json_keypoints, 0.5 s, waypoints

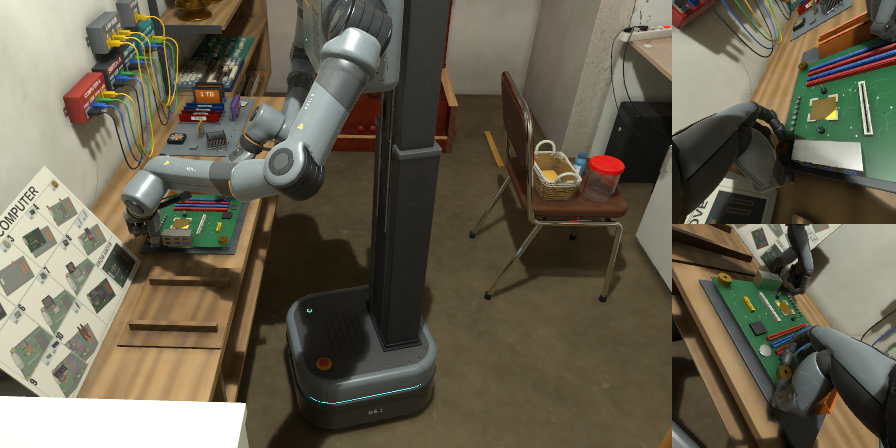R 343 -37 29, 1 -1 -100, 98 21 0, 8, tips 18 29 107, 25 63 108, 6 44 74, -13 40 65. L 557 106 29, 0 1 -100, -38 93 1, 6, tips 17 -31 107, 25 -63 109, 6 -44 73, -13 -41 65. Base. Camera 364 1248 872, -18 -78 -60, -97 23 0
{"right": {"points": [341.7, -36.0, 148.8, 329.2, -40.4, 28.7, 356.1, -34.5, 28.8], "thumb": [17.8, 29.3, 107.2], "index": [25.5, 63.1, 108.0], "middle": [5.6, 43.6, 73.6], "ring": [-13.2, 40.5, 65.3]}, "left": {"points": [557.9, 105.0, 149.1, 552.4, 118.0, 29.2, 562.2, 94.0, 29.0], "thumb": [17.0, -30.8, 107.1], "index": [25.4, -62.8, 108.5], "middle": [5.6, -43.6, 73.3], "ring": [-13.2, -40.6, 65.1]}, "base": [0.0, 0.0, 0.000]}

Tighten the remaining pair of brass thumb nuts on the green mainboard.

{"right": {"points": [341.2, -36.5, 149.6, 332.7, -39.9, 29.5, 352.0, -34.5, 29.7], "thumb": [19.0, 44.8, 100.7], "index": [24.4, 49.0, 100.4], "middle": [5.6, 43.6, 69.4], "ring": [-13.2, 40.6, 61.5]}, "left": {"points": [557.8, 106.2, 149.2, 553.4, 115.6, 29.2, 562.0, 97.6, 29.1], "thumb": [18.4, -41.0, 103.1], "index": [24.4, -53.6, 103.5], "middle": [5.6, -43.5, 67.3], "ring": [-13.3, -41.1, 59.5]}, "base": [0.0, 0.0, 0.001]}
